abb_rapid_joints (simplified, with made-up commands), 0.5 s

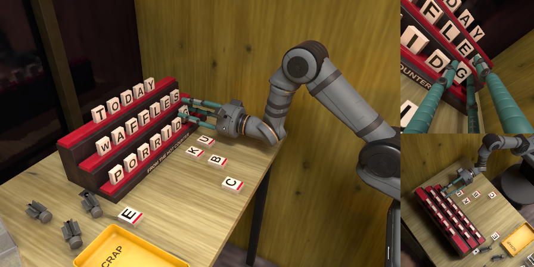R joints 18 -9 48 126 21 -101 121, 798 -98 93, 100 1 0, 0 1 100, 43. Torso joints 577. Base. Camera 323 637 571, 41 -72 -55, -87 -50 0
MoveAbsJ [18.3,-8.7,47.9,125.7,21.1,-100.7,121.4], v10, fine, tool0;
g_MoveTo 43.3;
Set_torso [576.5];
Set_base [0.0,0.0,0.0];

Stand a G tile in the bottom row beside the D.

MoveAbsJ [18.3,-8.6,49.3,125.3,21.8,-102.3,122.3], v20, fine, tool0;
g_MoveTo 41.4;
Set_base [-0.1,0.0,0.0];
